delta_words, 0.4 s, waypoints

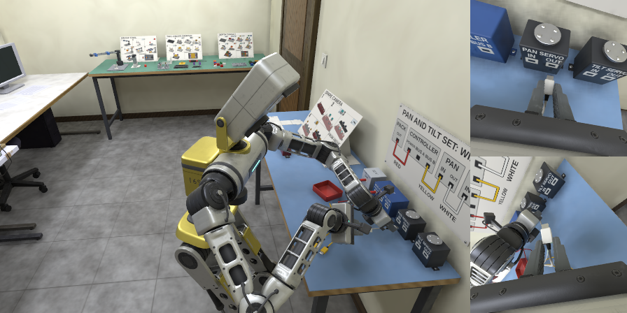R 367 671 683, 71 59 38, -13 64 -76, 16. L 539 768 793, 70 72 6, 9 0 -100, 16. Base. Camera 1627, -1 51 86, 100 2 0

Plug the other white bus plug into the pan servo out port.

R right 1 up 1 tipaway 0 close 16 L right 9 down 3 tipaway 0 close 16 B499500500
